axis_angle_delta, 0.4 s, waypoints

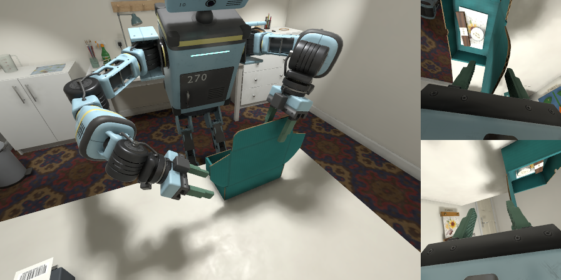R 631 -203 980, 13 79 -59, -98 18 2, 60. L 581 34 1052, 1 -28 -96, 100 6 0, 60. Base. Camera 954 -304 1391, -74 27 -62, 36 93 -2

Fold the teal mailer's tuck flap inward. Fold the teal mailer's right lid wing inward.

right position: 1.2 2.6 -0.4; rotation: 0.81 -0.32 0.49 3.1
left position: 0.1 -3.7 -0.3
base: 0.0 0.0 0.0
